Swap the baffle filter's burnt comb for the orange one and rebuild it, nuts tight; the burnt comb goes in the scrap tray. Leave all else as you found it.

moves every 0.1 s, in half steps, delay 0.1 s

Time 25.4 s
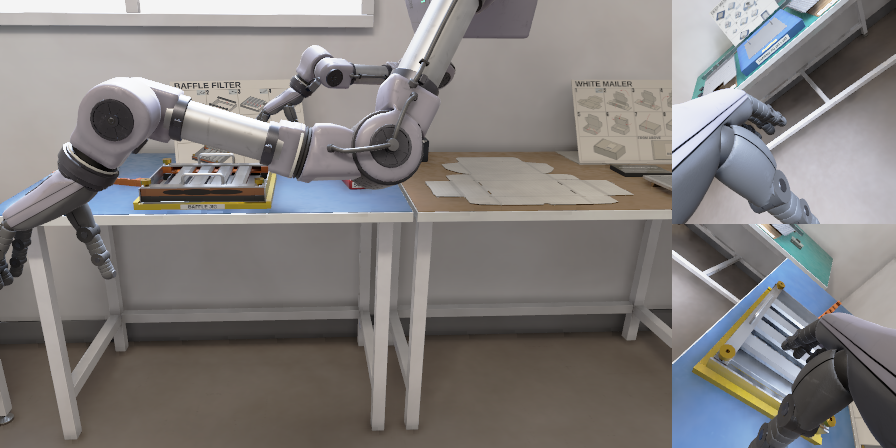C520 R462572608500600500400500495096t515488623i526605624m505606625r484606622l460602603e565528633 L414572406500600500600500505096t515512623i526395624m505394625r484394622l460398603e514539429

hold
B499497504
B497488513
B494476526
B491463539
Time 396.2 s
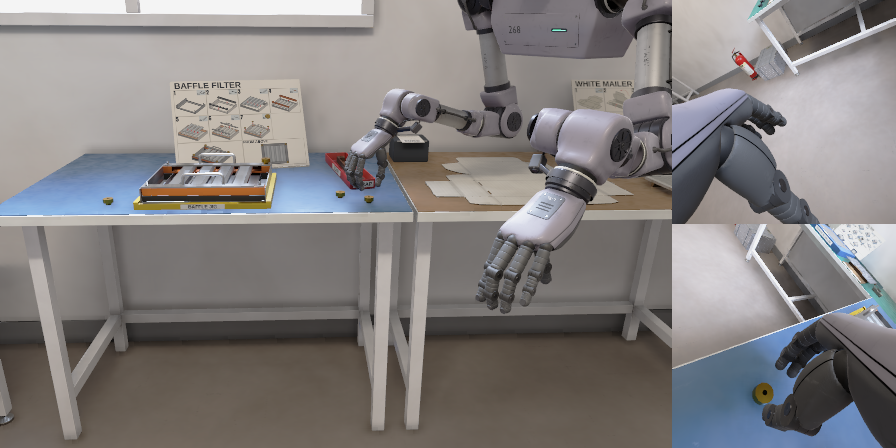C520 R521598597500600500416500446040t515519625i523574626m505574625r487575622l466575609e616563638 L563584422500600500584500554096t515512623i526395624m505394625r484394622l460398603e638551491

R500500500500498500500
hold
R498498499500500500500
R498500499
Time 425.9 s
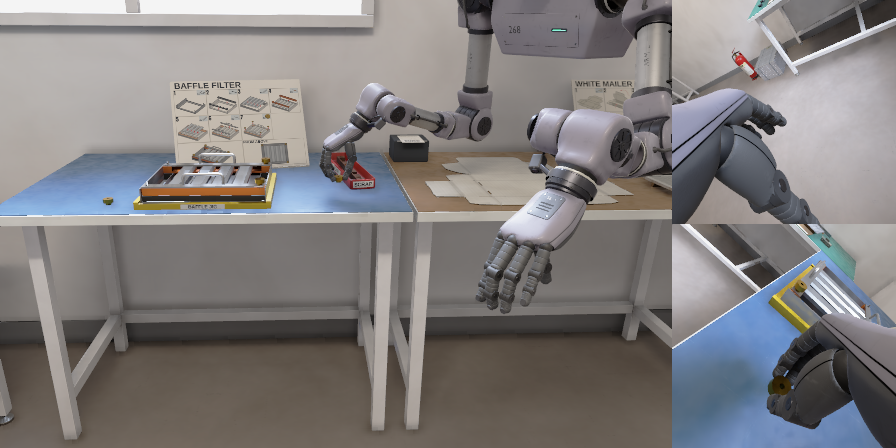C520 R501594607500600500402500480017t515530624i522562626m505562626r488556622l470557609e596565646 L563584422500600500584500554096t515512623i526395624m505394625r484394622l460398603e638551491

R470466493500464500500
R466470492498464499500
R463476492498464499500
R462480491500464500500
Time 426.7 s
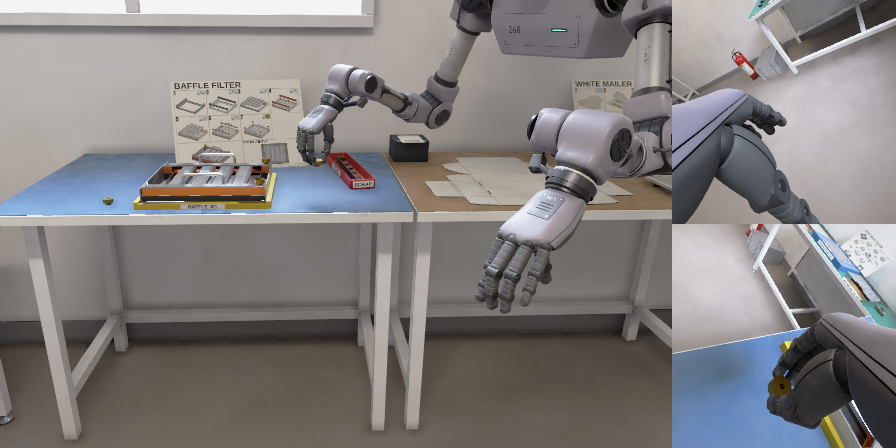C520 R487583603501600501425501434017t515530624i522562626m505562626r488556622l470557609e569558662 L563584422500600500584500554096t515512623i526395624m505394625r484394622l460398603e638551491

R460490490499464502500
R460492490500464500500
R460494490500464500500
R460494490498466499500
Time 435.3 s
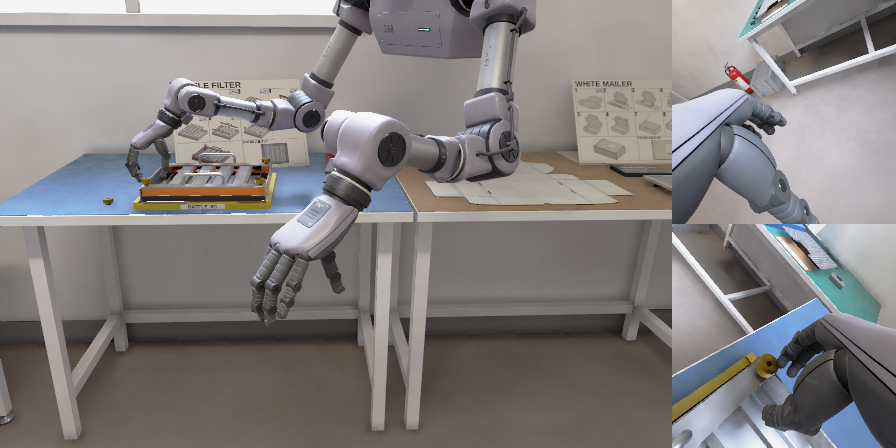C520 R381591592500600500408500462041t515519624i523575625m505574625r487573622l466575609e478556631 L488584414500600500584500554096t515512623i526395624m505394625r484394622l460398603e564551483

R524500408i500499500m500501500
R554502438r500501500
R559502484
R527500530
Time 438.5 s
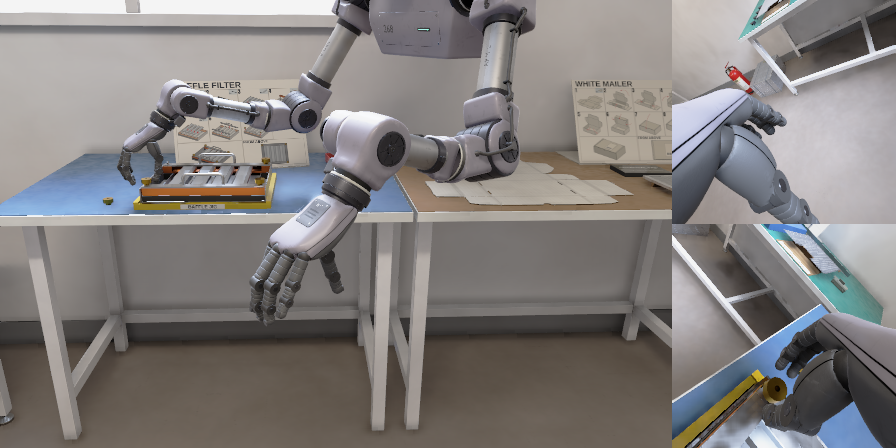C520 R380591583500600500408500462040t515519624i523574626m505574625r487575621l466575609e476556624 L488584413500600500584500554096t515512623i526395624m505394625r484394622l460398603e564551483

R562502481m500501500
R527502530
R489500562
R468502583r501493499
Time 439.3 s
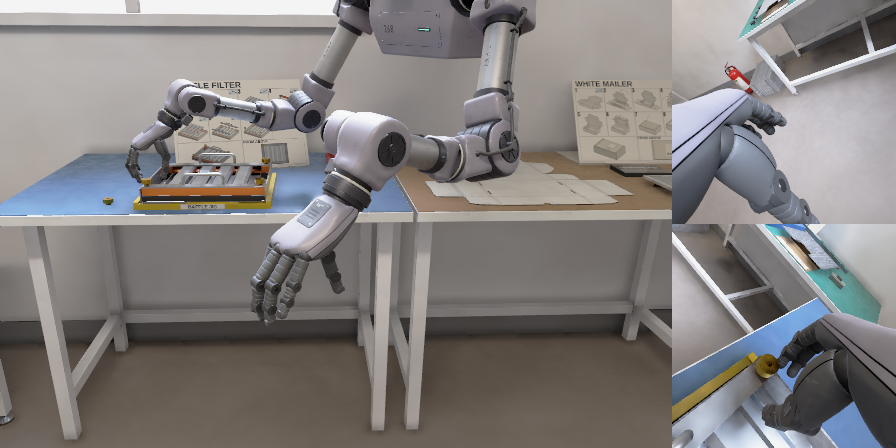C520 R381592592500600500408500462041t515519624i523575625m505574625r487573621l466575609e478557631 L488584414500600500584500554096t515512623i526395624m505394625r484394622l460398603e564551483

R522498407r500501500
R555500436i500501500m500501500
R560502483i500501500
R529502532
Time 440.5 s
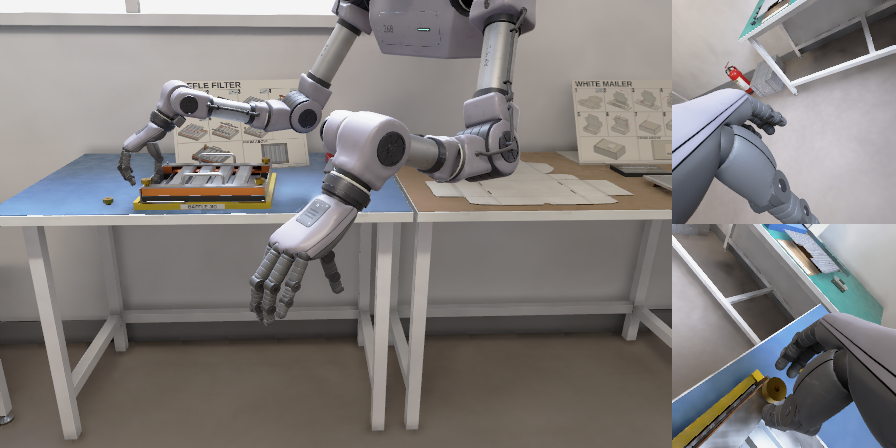C520 R380591583500600500408500462040t515519624i523574626m505574625r487574621l466575609e476556624 L488584413500600500584500554096t515512623i526395624m505394625r484394622l460398603e564551483

R560502483
R529500532
R489500562
R468502583
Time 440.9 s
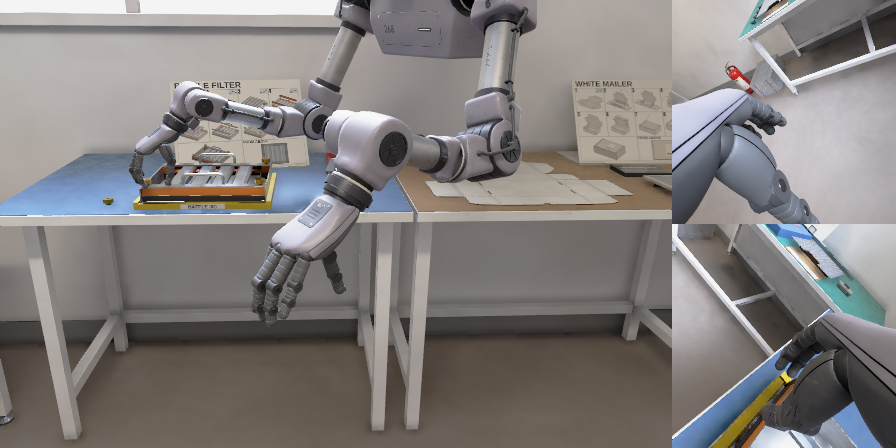C520 R388592580500600499408499461040t515519624i523574626m505575625r486583622l466575609e484559620 L489584413500600500584500554096t515512623i526395624m505394625r484394622l460398603e564551483

R466502582r501490499
R463504542m500492499r500497500
R463504490i499492499r500499500
R489500432m500499500r500501500
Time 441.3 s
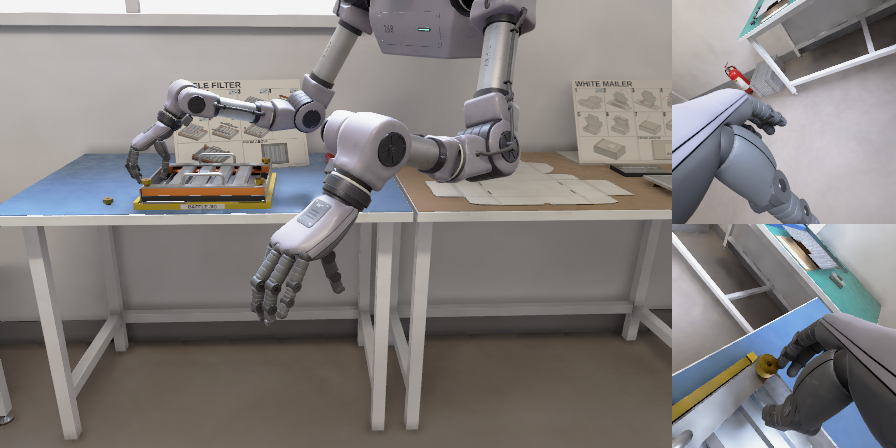C520 R381592592500600500408500462041t515519624i523575626m505574625r487573622l466575609e478557631 L488584414500600500584500554096t515512623i526395624m505394625r484394622l460398603e564551483

R518498409i500500499
R525500436i500501500r500501500
R512500477
R500500500
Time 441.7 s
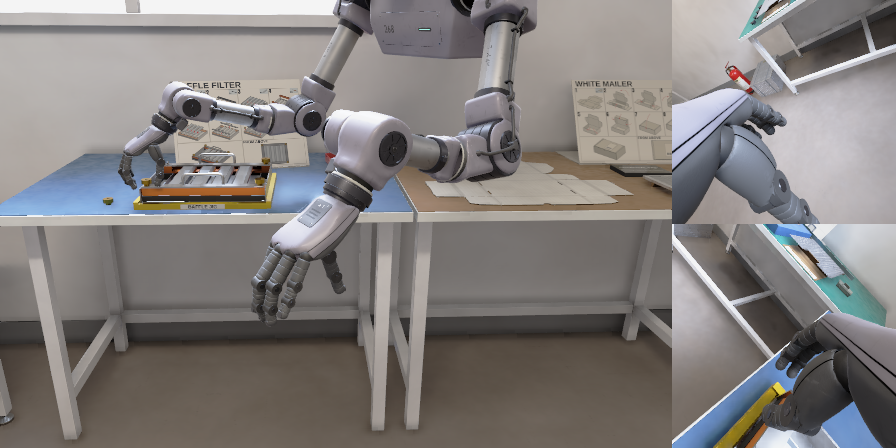C520 R383592578500600500408500462040t515519624i523574625m505574625r487574621l466575609e479557617 L489584413500600500584500554096t515512623i526395624m505394625r484394622l460398603e564551483

hold
hold
hold
hold
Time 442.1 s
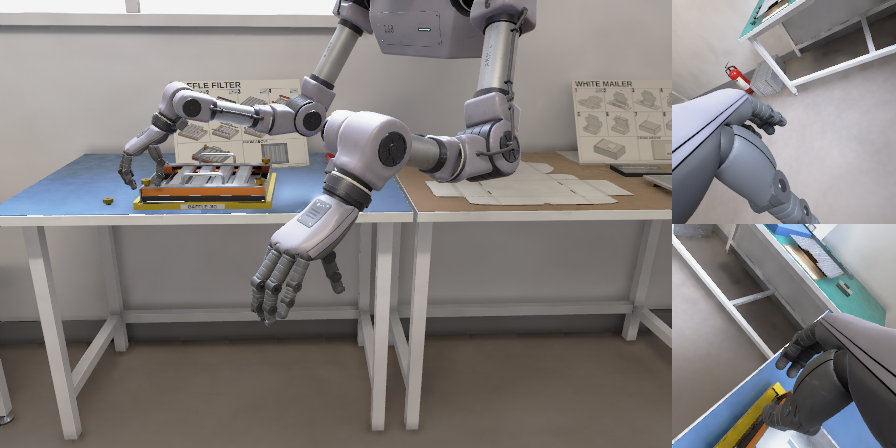C520 R382592578500600500408500462040t515519624i523575625m505574625r487574621l466575609e479557617 L488584413500600500584500554096t515512623i526395624m505394625r484394622l460398603e564551483

R502502501
hold
hold
hold
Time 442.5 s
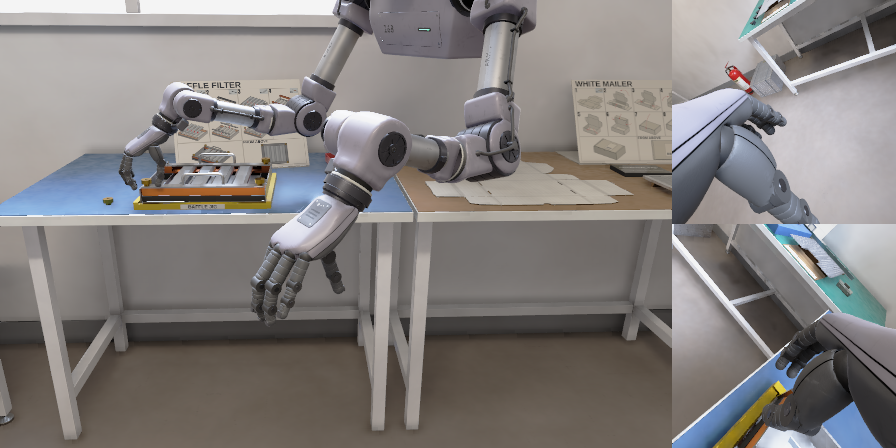C520 R383592578500600500408500462040t515519624i523575625m505574625r487574621l466575609e479557617 L488584413500600500584500554096t515512623i526395624m505394625r484394622l460398603e564551483

hold
R528500499
R549500504
R533502530
R493500560
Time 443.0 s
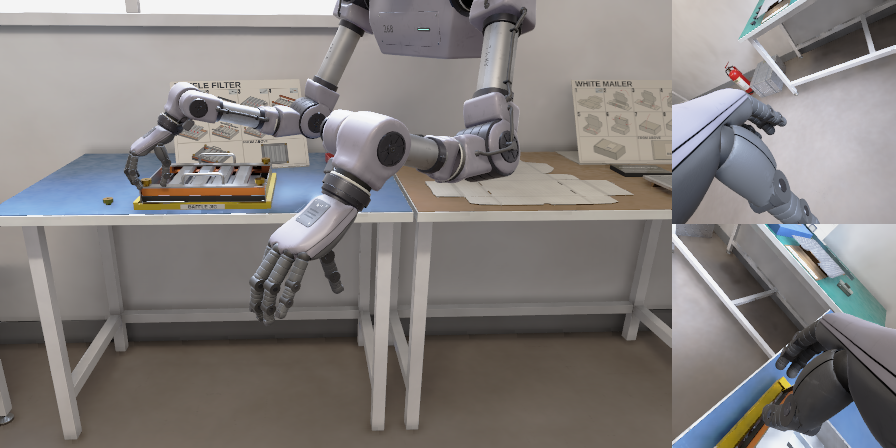C520 R388592578500600500408500462040t515519624i523575625m505574625r487575622l466575609e484559618 L488584413500600500584500554096t515512623i526395624m505394625r484394622l460398603e564551483

R468500583
R465502584r501489499
R463506542r500496500
R464504488i499491499r500499500
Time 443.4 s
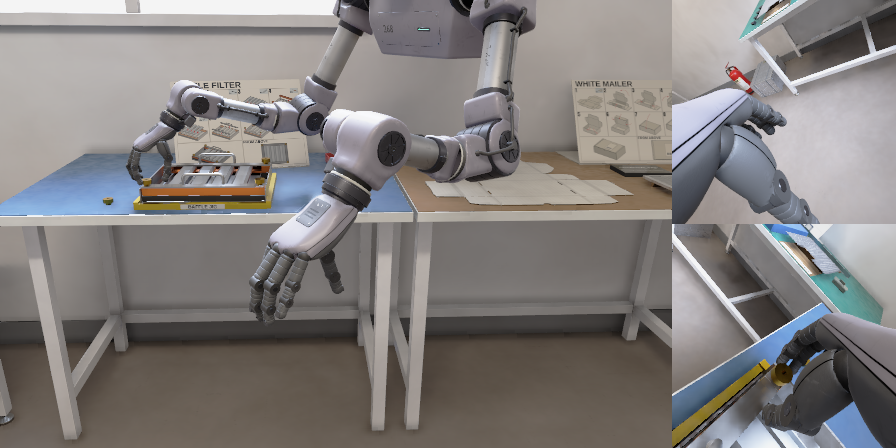C520 R383592590500600500408500461045t515519624i524582626m505576626r487575622l466575609e480558630 L488584413500600500584500554096t515512623i526395624m505394625r484394622l460398603e564551483

R487498430r500501500
R523498410i500499500
R554502438
R560502483
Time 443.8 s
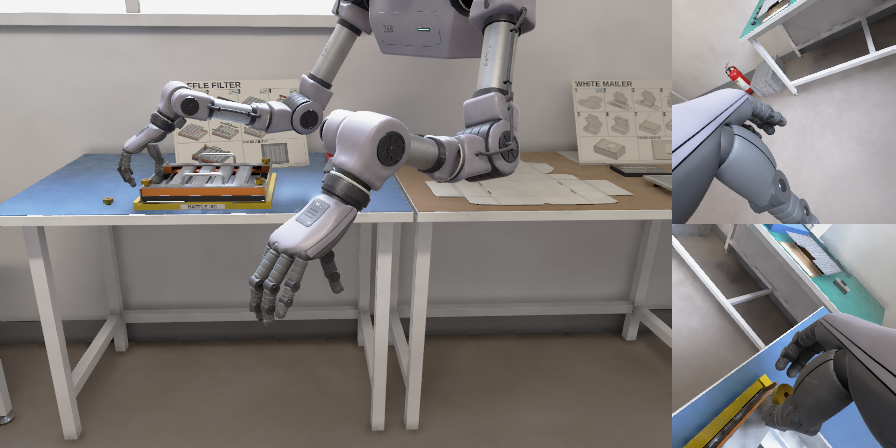C520 R381592581500600500408500462040t515519624i523573625m505574626r487574622l466575609e478557620 L488584413500600500584500554096t515512623i526395624m505394625r484394622l460398603e564551483

R527500530i500501500
R490500560
R469502584
R466502585r501490499
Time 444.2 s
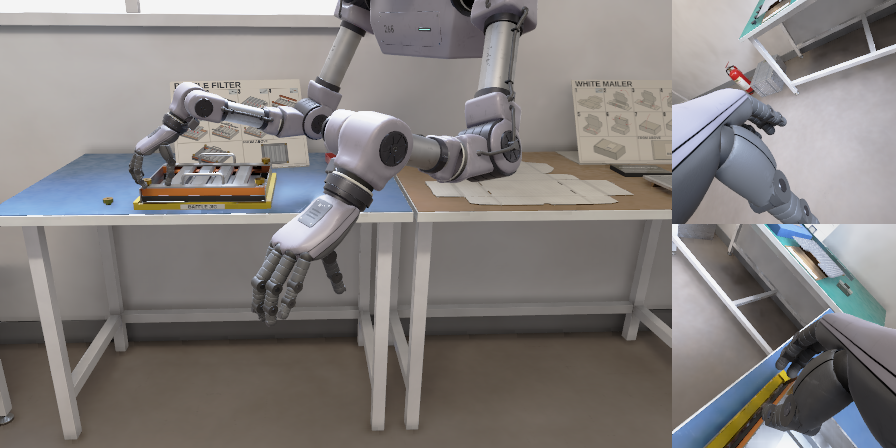C520 R387592582500600499408499461040t515519624i523574625m505574625r486583622l466575609e483559623 L488584412500600500584500554096t515512623i526395624m505394625r484394622l460398603e564551483

R461504546
R461502496i499491500m500496499r500499500
R482498461m500499500r500501500
R504498461i500499500
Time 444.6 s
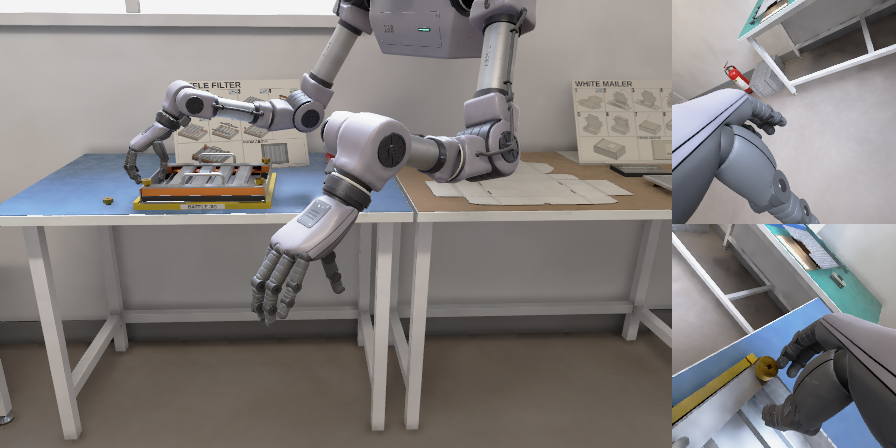C520 R380593591501600500408500462041t515519624i523575625m505574625r487573621l466575609e477556628 L488584414500600500584500554096t515512623i526395624m505394625r484394622l460398603e564551483

R513502482m500501500
hold
hold
hold
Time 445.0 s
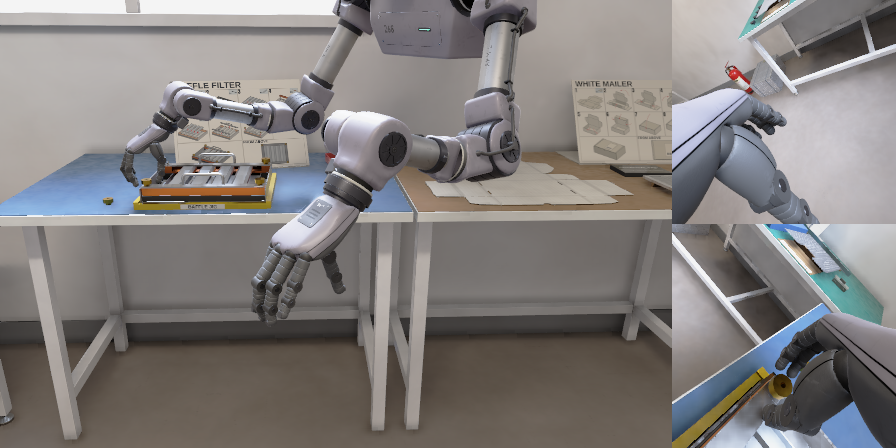C520 R381592586500600500408500462040t515519624i523574625m505574625r487574622l466575609e478556624 L488584413500600500584500554096t515512623i526395624m505394625r484394622l460398603e564551483

R501500498
hold
Rt500504500i500497500m500496500r500497500l501497500
Rt500505500i500495500m500495500r500495500l501495500
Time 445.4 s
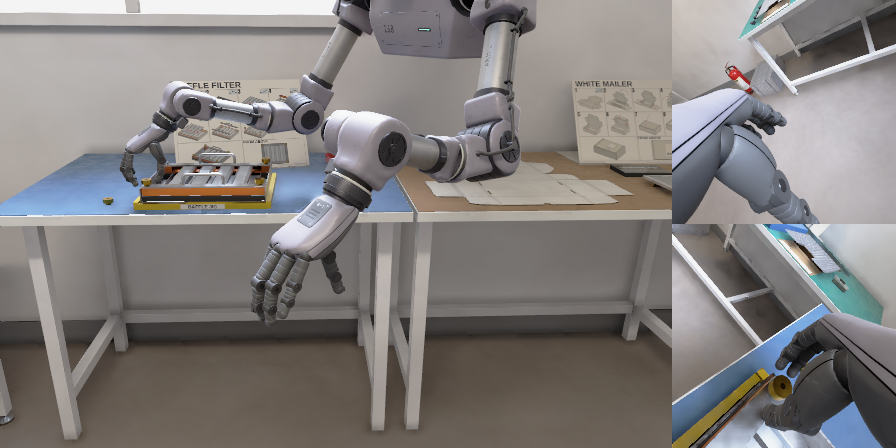C520 R381592586500600500408500462040t515519624i523574625m505575625r487574622l466575609e478556624 L488584413500600500584500554096t515512623i526395624m505394625r484394622l460398603e564551483

Rt500505500m500495500
Rt500505500i500495500m500495500r500495500l501495500
Rt500504500i500495500m500495500r500495500l501495500
Rt500504500i500495500m500495500r500495500l501495500
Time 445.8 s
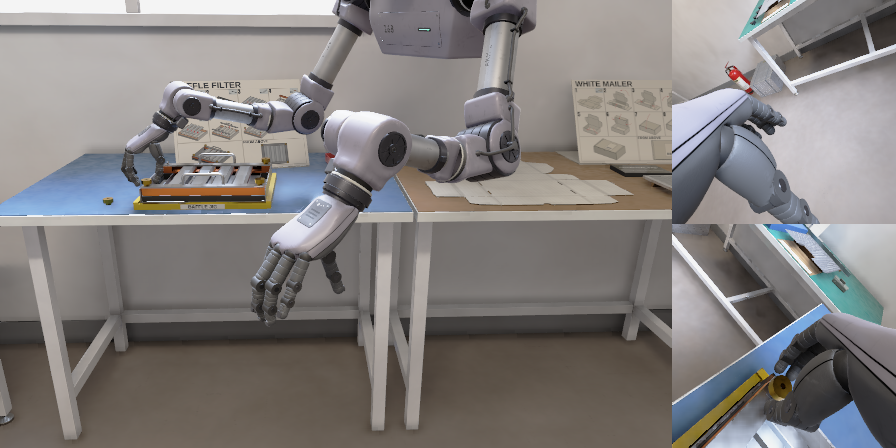C520 R381592586500600500408500462029t515524625i522569625m505569625r487569621l467570609e478556624 L488584413500600500584500554096t515512623i526395624m505394625r484394622l460398603e564551483

Rt500505500i500495500m500495500r500495500l501495500
Rt500505500i500495500m500495500r500495500l501495500
Rt500501500i500499500m500499500r500495500l501495500
Rt501516495i499493497m500496498r500496500
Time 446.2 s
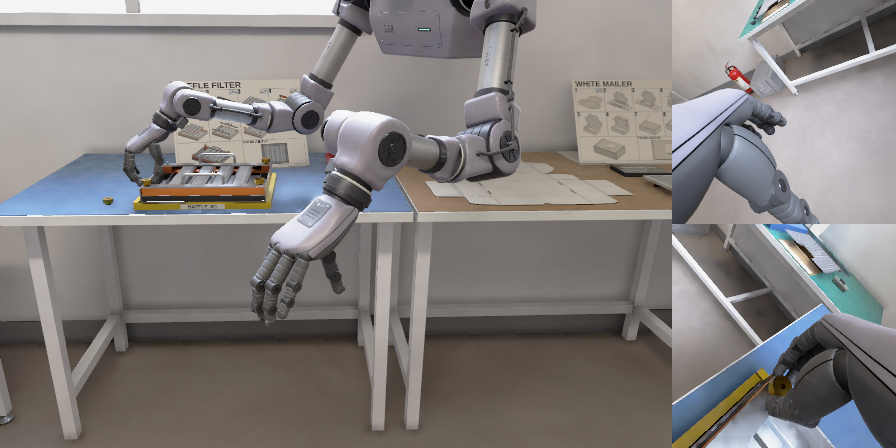C520 R381592586500600500408500462021t515528625i522564626m505564626r488563622l469563609e478556624 L488584413500600500584500554096t515512623i526395624m505394625r484394622l460398603e564551483

Rt503531487i499485494m500492496
Rt505540480i498479492m500489495
R497498500500508500500i498480492m500488495
R496498502500522500500t504537482i498479492m500486494r500498500l500499500
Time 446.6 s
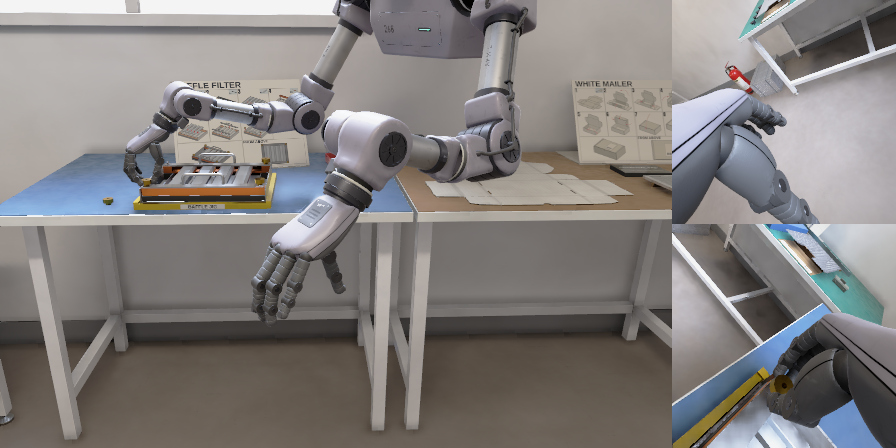C520 R381593585500600500408500462016t516532624i522562625m505564625r488559622l469560609e478556624 L489584413500600500584500554096t515512623i526395624m505394625r484394622l460398603e564551483

R496498502500532500500
R495498504502536501500m500485494r500499500
R495498506502538501500
R495498506502538501500
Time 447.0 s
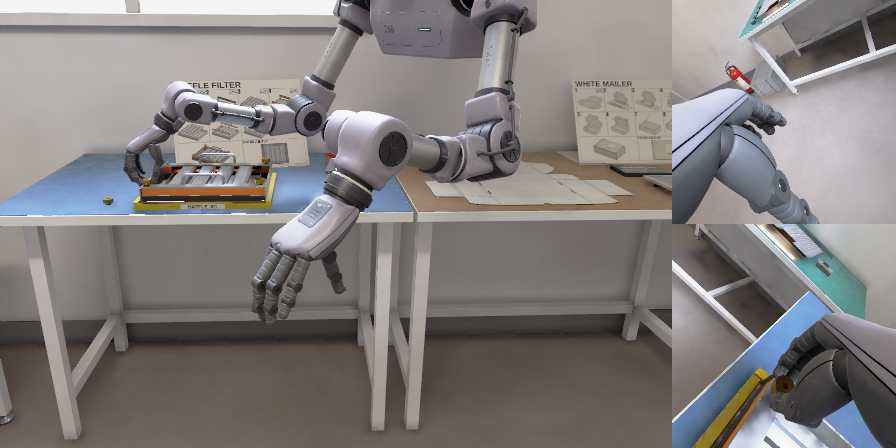C520 R381592585500600499402500480016t512532624i522561625m505565626r488557622l469559609e479557620 L489584413500600500584500554096t515512623i526395624m505394625r484394622l460398603e564551483

R496498509501536498500t510537482m500484493
R496498509501536498500
R497500508503538500500
R498500506502538501500
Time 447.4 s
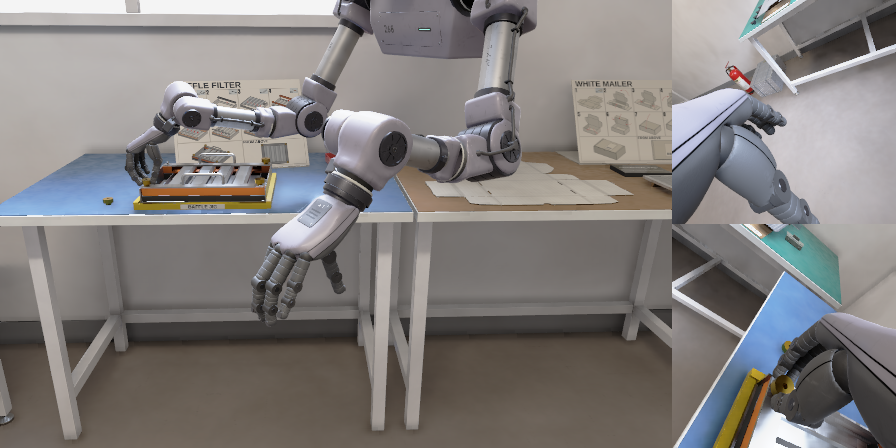C520 R381592585501600499400501506016t511532624i522561625m505564626r488557622l469559609e480557614 L488584413500600500584500554096t515512623i526395624m505394625r484394622l460398603e564551483

R498498506502538501500t512537481
R500498507503538500500
R500498507503532500500
R500500507501524498500
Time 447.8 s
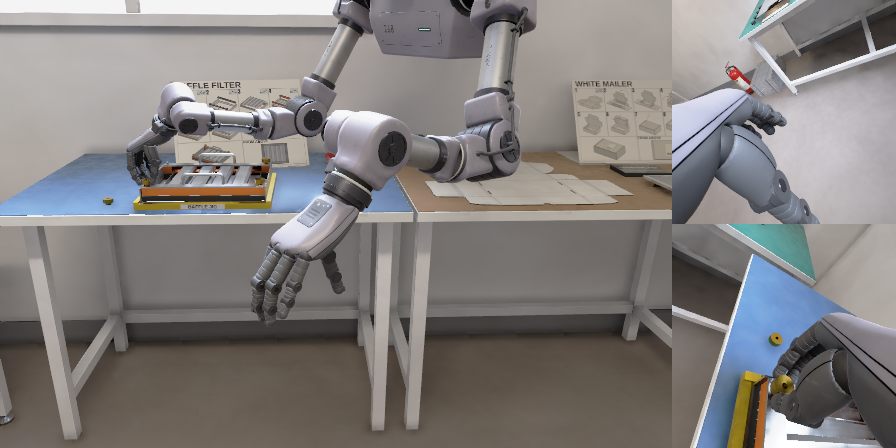C520 R381592585500600499405500532016t511532624i522562625m505564626r488557622l469559609e479556608 L488584413500600500584500554096t515512623i526395624m505394625r484394622l460398603e564551483

R500500507500518500500
R500498507500514500500
R500500507503514500500
R500500507503514500500t513537481
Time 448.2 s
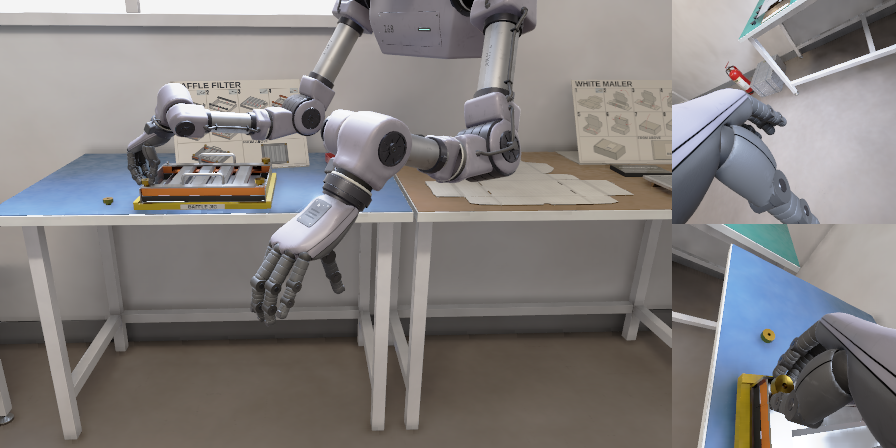C520 R380592585500600499410500544016t512532623i522562625m505564626r488557622l469559609e478555606 L488584413500600500584500554096t515512623i526395624m505394625r484394622l460398603e564551483

R500498507501514498500
R500500503500500500500
hold
hold
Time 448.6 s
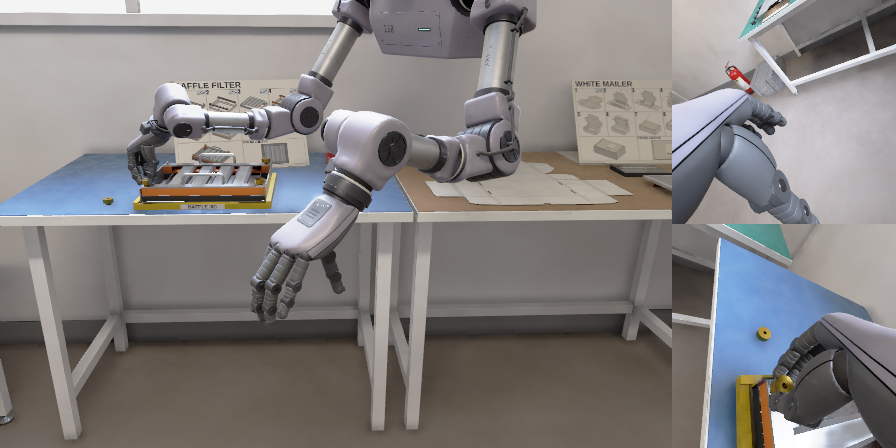C520 R380592585500600499412500548016t514532624i522561625m505564626r488557622l469559609e478554605 L488584413500600500584500554096t515512623i526395624m505394625r484394622l460398603e564551483

Rt502532484i498479491m500483493
Rt494518490i498480492m500486495r500499500l500499500
Rt495516492m500487495r500497500l501497500
R505500504t495511495i499485494m500490496r500499500l500499500
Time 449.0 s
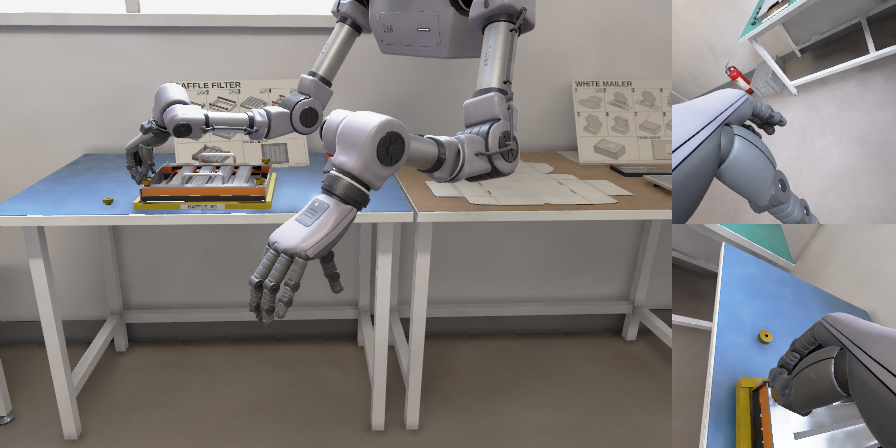C520 R379592585499600499412500547000t527552616i521558624m505562625r488557622l470559609e477554605 L488584413500600500584500554096t515512623i526395624m505394625r484394622l460398603e564551483

R503496502t493493503i500498498m500499498r499508501l498508501
R503494502t492473507i501512500m500510499r499514500l498511501
R502490501t491467508i501516501m500512500r499511500l497515500
R504488501t490467506m500512500r499511499
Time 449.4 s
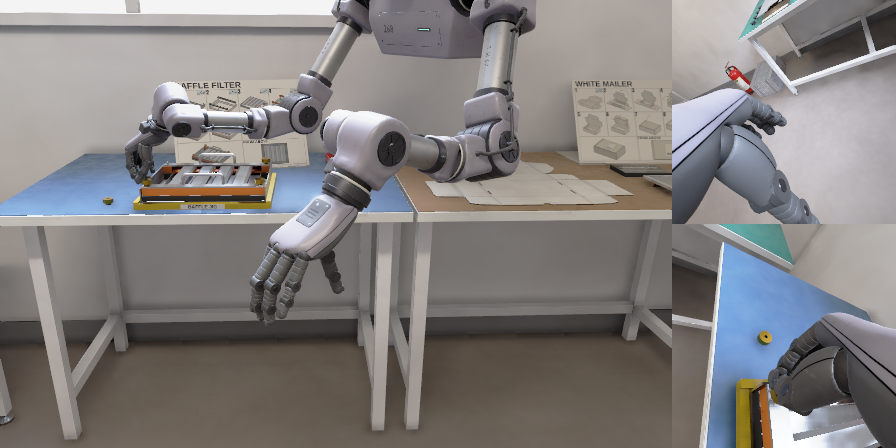C520 R379591585499600499412500548000t526549618i522560624m505564625r488563622l468564610e477553604 L488584413500600500584500554096t515512623i526395624m505394625r484394622l460398603e564551483

R506492502t489476502m500505500r499507500l498507499
R500480500t495492500i500502500
R497468500t499500500
R480462503500492500500t501504500
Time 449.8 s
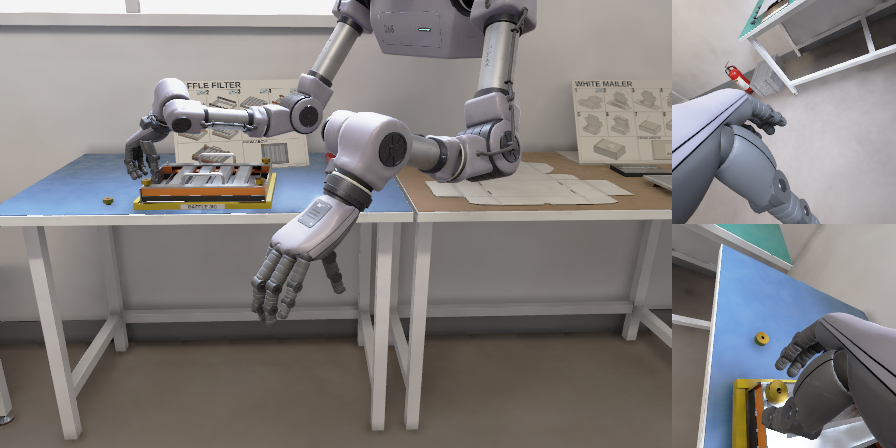C520 R380589585500600500412500548045t514515624i523574626m505575625r487574622l466575609e477553604 L488584413500600500584500554096t515512623i526395624m505394625r484394622l460398603e564551483

R456464509500480500500
R432472514500472500500
R420486517500466500500
R422510517500464500500
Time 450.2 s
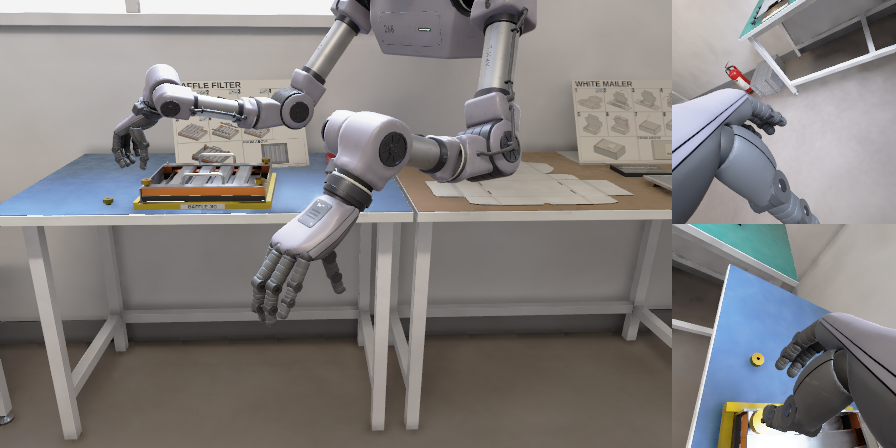C520 R371581587500600500407500536041t515519624i523574626m505575625r487574622l466575609e470549606 L488584413500600500584500554096t515512623i526395624m505394625r484394622l460398603e564551483

R428532516500464500500
R443554512502464501500
R462568507502466501500
R480568503499472502500
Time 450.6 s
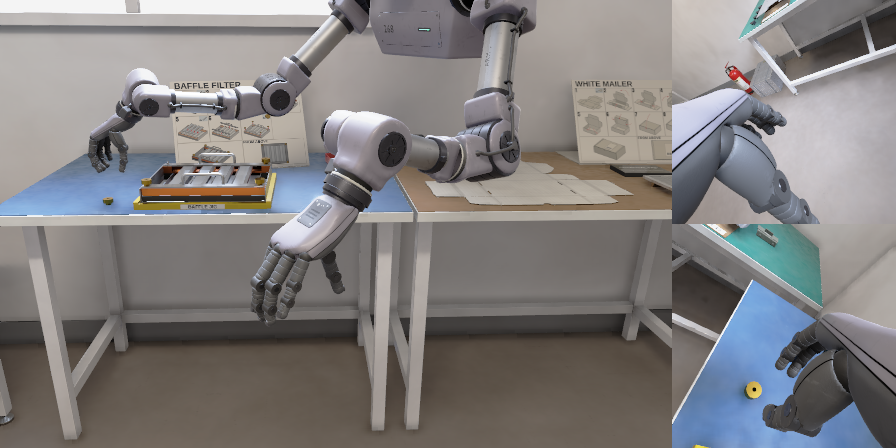C520 R357587590501600500401501511041t515519624i523574626m505575625r487574622l466575609e459542609 L488584413500600500584500554096t515512623i526395624m505394625r484394622l460398603e564551483

R493556502499480502500
R499532502
R500514500500496500500
hold
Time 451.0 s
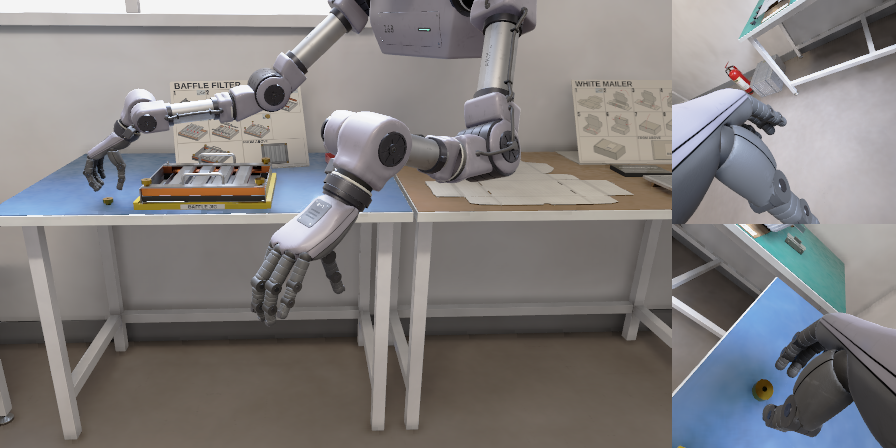C520 R354598590500600501400500496041t515519624i523574626m505575625r487574622l466575609e457540609 L488584413500600500584500554096t515512623i526395624m505394625r484394622l460398603e564551483

hold
hold
hold
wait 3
R496510495
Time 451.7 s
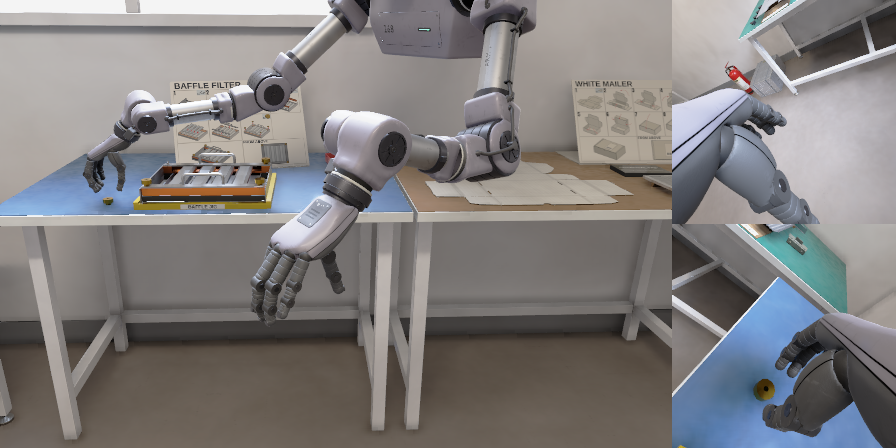C520 R354598590500600500400500496041t515519624i523574626m505575625r487574622l466575609e457539609 L488584413500600500584500554096t515512623i526395624m505394625r484394622l460398603e564551483

R493518490
R494524491499500502500
R498528496
R502528501
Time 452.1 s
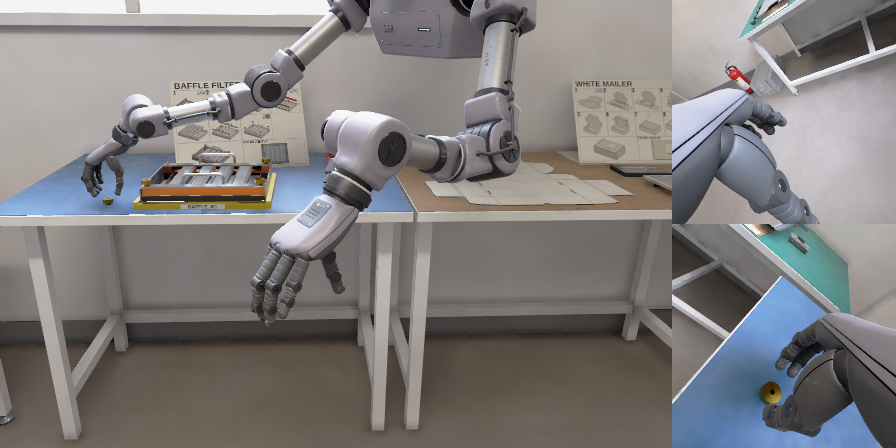C520 R353601589500600500400500496041t515519624i523574626m505575625r487574622l466575609e455537607 L488584413500600500584500554096t515512623i526395624m505394625r484394622l460398603e564551483

R500518500
R500510500
hold
hold
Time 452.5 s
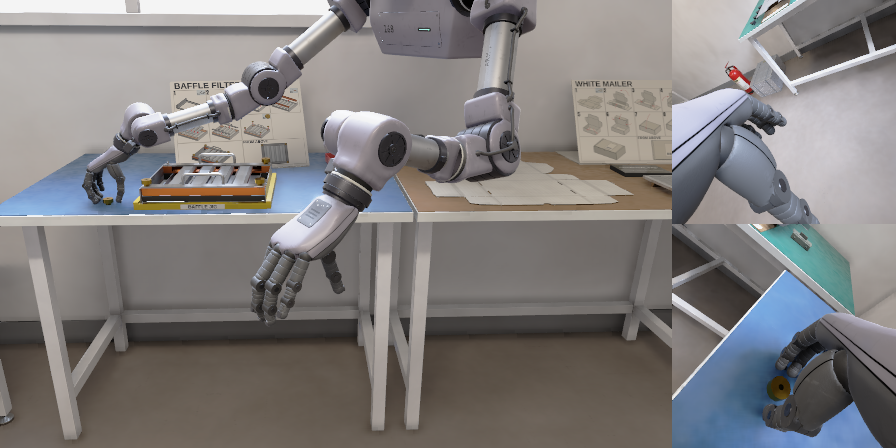C520 R353606589500600500400500496041t515519624i523574626m505575625r487574622l466575609e454535606 L488584413500600500584500554096t515512623i526395624m505394625r484394622l460398603e564551483

hold
Rt500502500i500498500m500499500r500498500l500498500
Rt500505500i499494500m500496500r500495500l501495500
Rm500496500
Rt500504500i499494500m500496500r500495500l501495500
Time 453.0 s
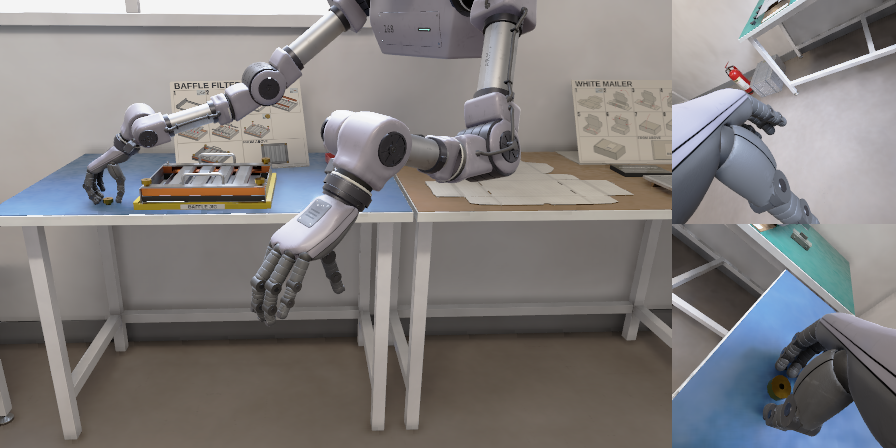C520 R353606589500600500400500496037t515521624i523572626m505573625r487572622l466573609e454536606 L488584413500600500584500554096t515512623i526395624m505394625r484394622l460398603e564551483

Rt500504500i499494500m500496500r500495500l501495500
Rt500504500i499494500m500496500r500495500l501495500
Rt500504500i499494499m500496500r500495500l501495500
Rt500504500i499494499m500496500r500495500l501495500
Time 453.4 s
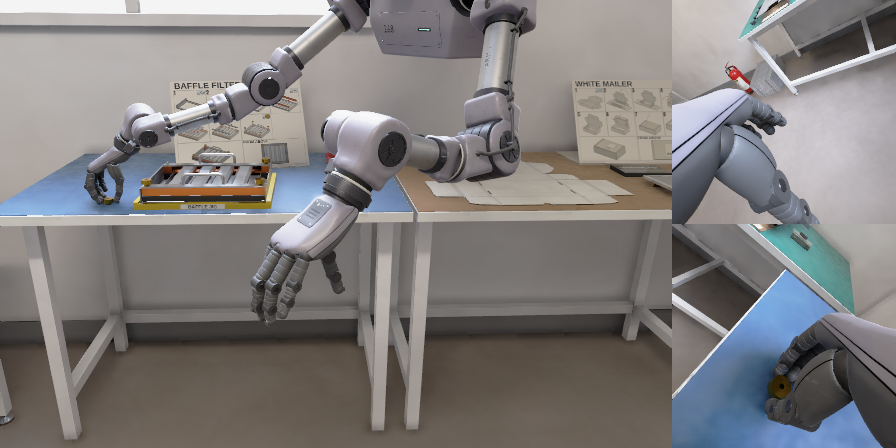C520 R353606589500600500400500496025t515526624i522564626m505568625r488566622l468567609e454536606 L488584413500600500584500554096t515512623i526395624m505394625r484394622l460398603e564551483

Rt501500500i500499500m500496500r500495500l501495500
Rm500496500r500495500l501495500
Rm500496501r500495500l501495500
Rm500496501r500495500l501495500
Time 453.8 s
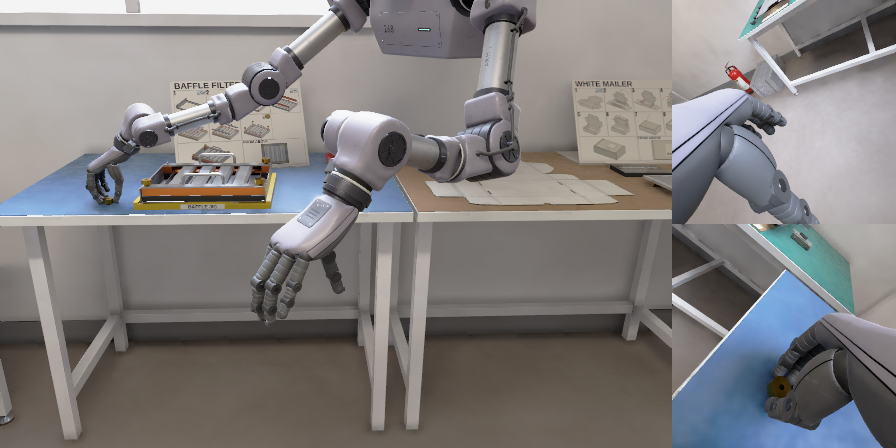C520 R353606589500600500400500496022t515526625i522563626m505563625r488560622l469560609e454536606 L488584413500600500584500554096t515512623i526395624m505394625r484394622l460398603e564551483

Rm500495500r500495500l501495500
Rt500506499i500496499m500499499r500499500l500499500
Rt500513497i499493498m500498498
Rt501519495i499490497m500497498
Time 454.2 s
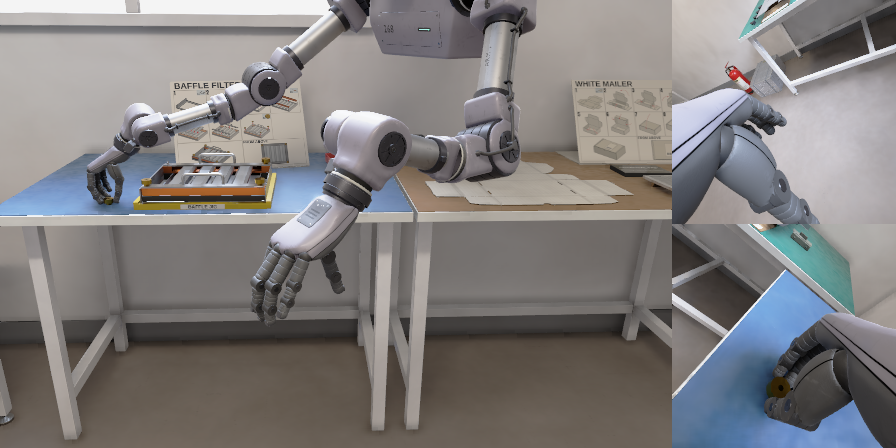C520 R353606589500600500400500496020t515526625i522562626m505560626r489554622l470555609e454536606 L488584413500600500584500554096t515512623i526395624m505394625r484394622l460398603e564551483

R498498499t501513497i499493498m500497498
R498490499t502511497m500496498
R498478499
R500462503500498500500
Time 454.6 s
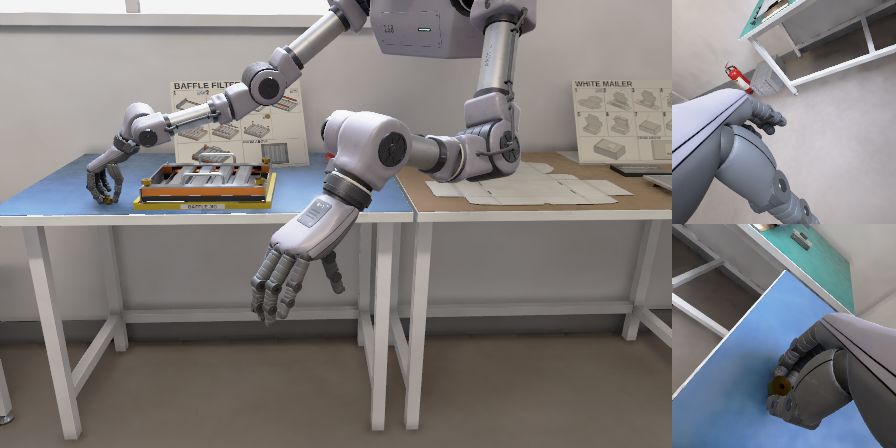C520 R353605589500600500400500496018t515529624i522562626m505562625r488555622l470556609e454536606 L488584413500600500584500554096t515512623i526395624m505394625r484394622l460398603e564551483

R503450510500492500500
R511438528500482500500
R522436551501474498500t501513497i499491497
R532448571501468498500t501514496m500495498
